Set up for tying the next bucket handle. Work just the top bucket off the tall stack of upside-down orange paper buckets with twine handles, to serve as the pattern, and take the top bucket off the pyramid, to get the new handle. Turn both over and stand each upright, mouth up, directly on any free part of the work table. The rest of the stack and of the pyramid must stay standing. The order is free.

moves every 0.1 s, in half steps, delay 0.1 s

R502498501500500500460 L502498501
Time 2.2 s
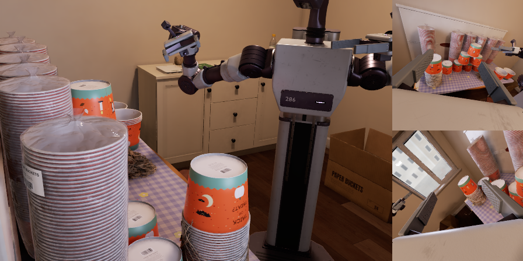C521 R488554572510507401410542494104e496603671 L598538513402507481481505598104e729544540

R497500500502502501460
R488500499504504501460
R474504495510508500460
R457506490516512499460
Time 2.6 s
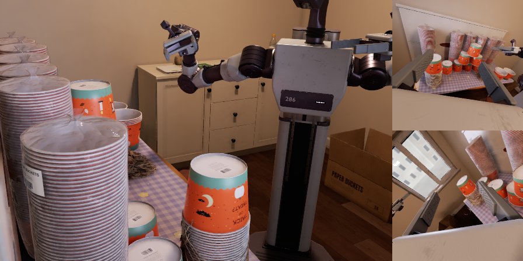C521 R486554571507510401409542498080e495600671 L598538513402507481481505598104e729544540

R438508485522516501460
R422510483528520503460
R413512482532524504460e465404493
R409512481533526503463e472392497
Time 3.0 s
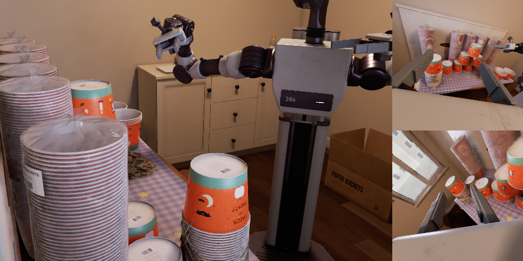C521 R471557568495527404410540516044e489585670 L598538512402507481481505598104e729544540

R407512479533526503500e478388493 L503500502
R408512482533526503500e476390479 Le499500502
R409510483533526503500e474396465
R411510485533526503500e474402455
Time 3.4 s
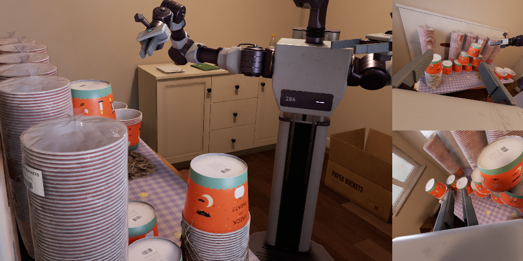C521 R455559564482546413413534536016e485569669 L598538513402507481481505598104e729544540

R415508486532524504500e473416447
R421506488529524505500e472432438
R427506490528522503500e474440435
R432506491524522501500e489430446
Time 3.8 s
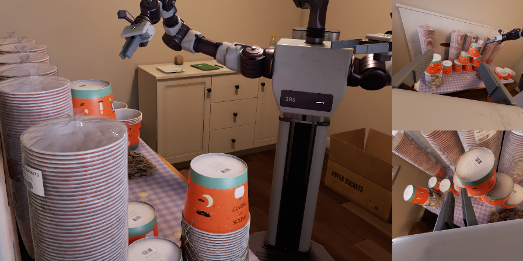C521 R437561561467564430421521557016e479549655 L598538512402507481481505598104e729544540

R436506491523520503500e506416459
R438504493522518504500e519400462
R430502492526520505500e522390439
R423502489529522505500
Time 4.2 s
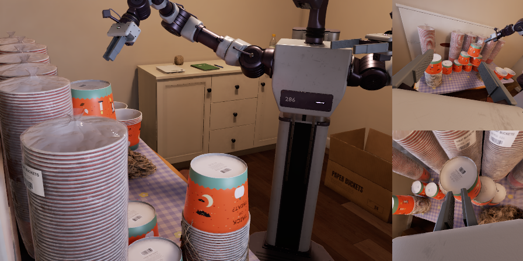C521 R423563559459574447429510569016e481531646 L598538513402507481481505598104e729544540

R417510484532524504500
R416520481529522505500
R428534482520516503500
R445542486510510503500
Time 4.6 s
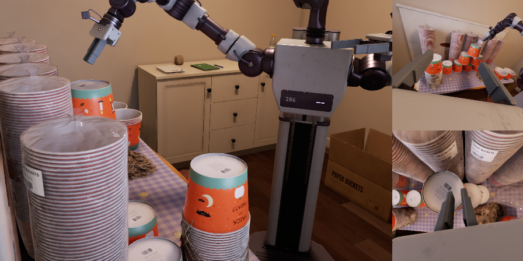C521 R407568556452582468439495579016e482518624 L598538512402507481481505598104e729544540

R466540492
R482528497500502503500
R496512499
R501502498
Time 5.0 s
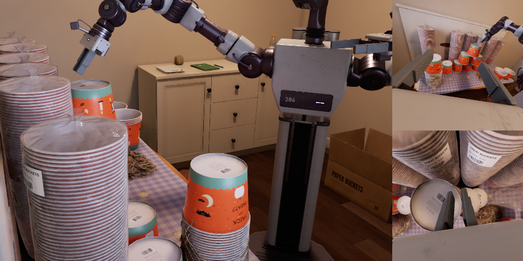C521 R402574555450582471441493580016e480520620 L598538513402507481481505598104e730544540

hold
hold
hold
hold
hold
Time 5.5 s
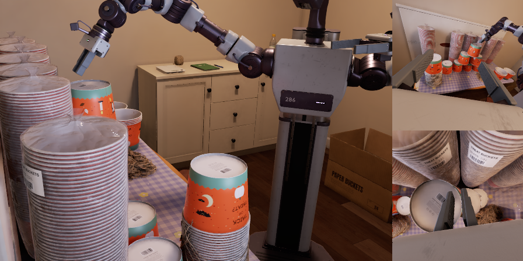C521 R402574554450582471441492580016e480520620 L598538513402507481481505598104e730544540

R505496504
hold
R505496504
hold
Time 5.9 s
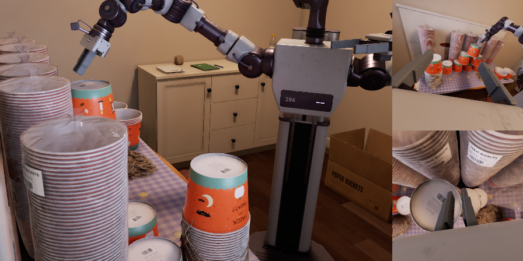C521 R402574554450581471441492580016e480520620 L598538513402507481481505598104e730544540

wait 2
R503504502
R504510505
R504520505
R504524505
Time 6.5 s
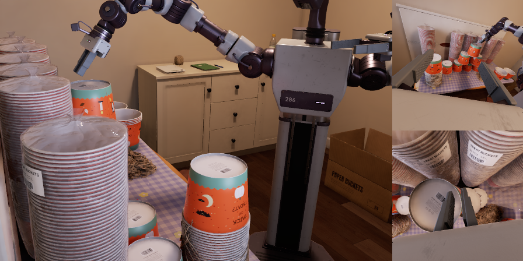C521 R403576555450582471441492580016e479522621 L598538512402507481481505598104e730544540

R502522504
R502514504
R503510502
R503508502503500500500
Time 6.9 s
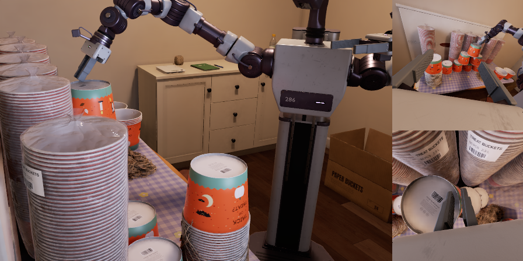C521 R403580555450581471441493580016e478524623 L598538513402507481481505598104e730544540

R503508502
hold
R502504501500500500500
R502502501500500500484
